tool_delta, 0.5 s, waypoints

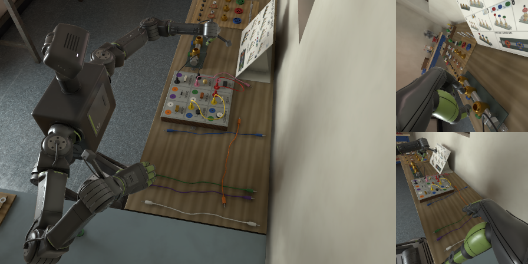R -186 869 466, -24 87 43, 87 -1 49, 96, tips 15 -12 123, 21 106 124, 4 106 125, -13 107 122, -28 104 102. L 84 1049 1340, -28 92 29, -46 14 -88, 14, tips 15 -26 124, 16 -67 125, 6 -44 74, -10 -40 66, -21 -39 60. Base. Camera 1247, 2 81 59, 100 -2 0

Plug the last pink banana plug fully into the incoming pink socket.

R500500500500499501500t500500500i500500500 L500500500500500500499t500499500i500500500m500500500r500500500l500500500 B499506471
